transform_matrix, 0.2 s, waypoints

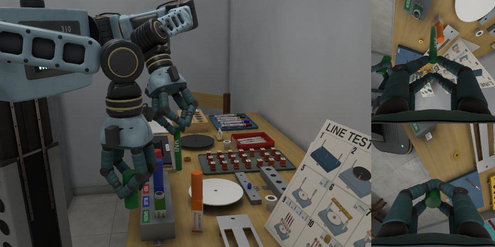R 519 -214 214, 0 0 -100, 99 15 0, 0, tips 19 0 127, 19 6 132, -19 0 127, -19 -6 133. L 508 -13 270, 47 -20 -86, 41 91 1, 9, tips 19 12 130, 19 -13 131, -19 -6 127, -19 5 127. Base. Camera 865 -627 487, -47 84 -29, 88 48 -2
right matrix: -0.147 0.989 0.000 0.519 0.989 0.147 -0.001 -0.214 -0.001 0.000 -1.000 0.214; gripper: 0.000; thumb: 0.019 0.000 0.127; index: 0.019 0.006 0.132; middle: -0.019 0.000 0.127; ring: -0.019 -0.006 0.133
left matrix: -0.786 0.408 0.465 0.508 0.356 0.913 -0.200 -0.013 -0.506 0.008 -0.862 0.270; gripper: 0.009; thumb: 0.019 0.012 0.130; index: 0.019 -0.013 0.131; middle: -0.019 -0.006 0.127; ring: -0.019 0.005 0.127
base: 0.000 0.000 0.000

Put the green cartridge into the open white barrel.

right matrix: -0.148 0.989 0.000 0.519 0.989 0.148 -0.001 -0.214 -0.001 0.000 -1.000 0.214; thumb: 0.018 0.030 0.100; index: 0.019 -0.043 0.072; middle: -0.019 -0.041 0.077; ring: -0.019 0.043 0.069
left matrix: -0.782 0.422 0.459 0.478 0.366 0.907 -0.210 -0.050 -0.505 0.003 -0.863 0.241; gripper: 0.000; thumb: 0.019 -0.003 0.124; index: 0.019 0.010 0.119; middle: -0.019 0.007 0.120; ring: -0.019 -0.008 0.120
